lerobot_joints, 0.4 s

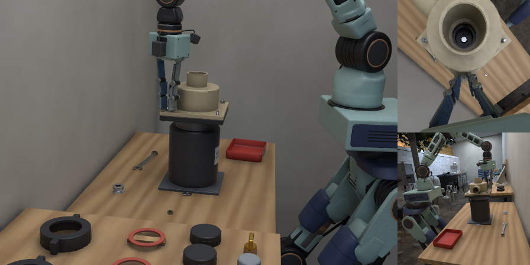R joints -24 33 -33 97 21 56 113, 537 -3 248, 0 0 -100, -78 63 0, 20. Torso joints 353. Camera 507 1360 571, -4 -96 -28, -100 3 4
{"j1.pos": -24.4, "j2.pos": 32.7, "j3.pos": -33.2, "j4.pos": 97.2, "j5.pos": 20.8, "j6.pos": 56.3, "j7.pos": 112.8, "grip.pos": 15, "t1.pos": 352.5}

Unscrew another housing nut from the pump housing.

{"j1.pos": -24.3, "j2.pos": 32.8, "j3.pos": -33.2, "j4.pos": 97.3, "j5.pos": 20.8, "j6.pos": 56.1, "j7.pos": 112.7, "grip.pos": 0, "t1.pos": 352.5}
